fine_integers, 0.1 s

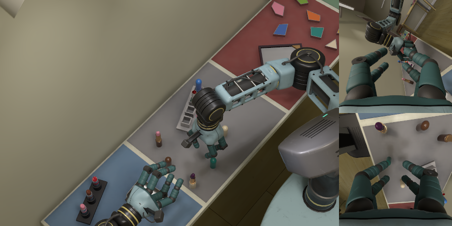R 416 -77 886, 1 -1 -100, 100 -8 1, 28, tips 19 -22 131, 19 22 131, -19 22 131, -19 -22 131. L 392 99 1005, 0 -100 0, -48 -1 -87, 32, tips 19 24 131, 19 -24 131, -19 -24 131, -19 24 131. Base. Camera -62 527 2288, 38 -37 -85, -74 -67 -4
41624,-7681,88571,23037,21156,41,2783,1859,-2173,13128,1857,2231,13134,-1857,2179,13118,-1857,-2164,13080,39213,9892,100517,5033,-19336,19431,3201,1857,2410,13097,1857,-2411,13096,-1857,-2384,13080,-1857,2371,13092,0,0,0

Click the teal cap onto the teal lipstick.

39414,-6130,86428,23115,21238,-13,2834,1859,-2166,13131,1857,2324,13128,-1857,2209,13127,-1857,-2228,13163,39528,9894,100858,7034,-17809,17890,3215,1857,2333,13089,1857,-2420,13091,-1857,-2321,13081,-1857,2320,13023,-2,4,-1
